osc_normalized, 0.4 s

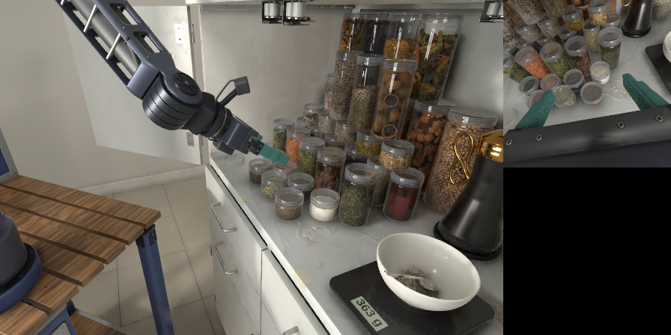R 634 271 193, 58 60 -55, 72 -69 0, 109. Camera 818 -293 453, -33 83 -46, 93 37 0

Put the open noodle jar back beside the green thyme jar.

[0.046, -0.117, -0.010, -0.005, -0.005, -0.016, -0.98]
